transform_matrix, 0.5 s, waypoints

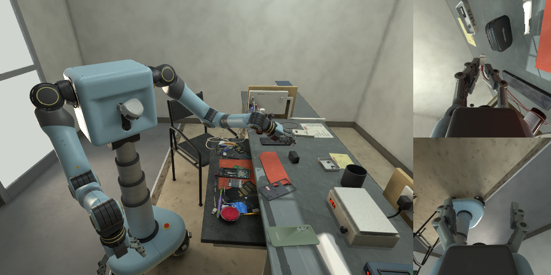R 513 -241 34, -1 0 -100, 0 -100 0, 104. L 556 622 170, 45 71 -54, -64 -17 -75, 11. Camera 1007 -306 732, -66 56 -49, 65 76 -1
right matrix: 1.000 0.000 -0.014 0.513 0.000 -1.000 -0.002 -0.241 -0.014 0.002 -1.000 0.034; gripper: 0.104
left matrix: 0.622 -0.643 0.446 0.556 -0.682 -0.167 0.712 0.622 -0.384 -0.747 -0.543 0.170; gripper: 0.011

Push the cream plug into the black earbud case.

left matrix: 0.278 -0.807 0.521 0.575 -0.471 0.358 0.806 0.614 -0.837 -0.470 -0.281 0.177; gripper: 0.000
